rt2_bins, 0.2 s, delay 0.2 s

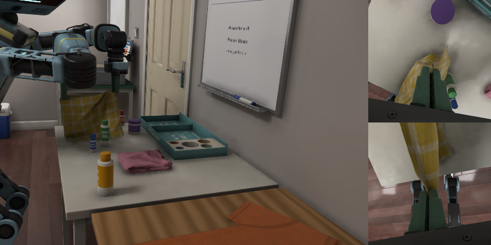R 313 -48 965, -2 11 -99, 11 -99 -11, 2. L 516 -21 982, 0 -1 -100, 44 -90 1, 3. Base. Camera 390 -1451 1248, 28 92 -26, 96 -27 7

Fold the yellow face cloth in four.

0 127 140 119 126 128 128 243 126 140 118 128 128 134 255 128 128 128
